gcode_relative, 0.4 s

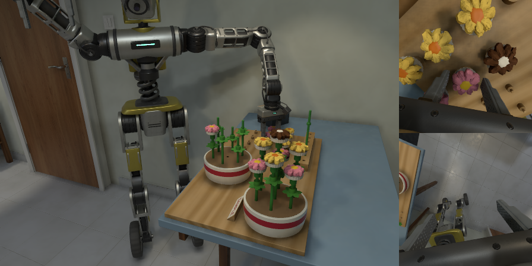R 401 -268 552, 0 0 -100, 0 -100 0, 110. L 278 493 52, 0 0 -100, 11 -99 0, 58. Base. Camera 1354 -16 572, -90 16 -40, 19 98 -4

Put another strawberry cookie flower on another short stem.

T2 G91 G1 X0.0 Y0.0 Z0.0 A0.0 B0.0 C0.0 S50.9
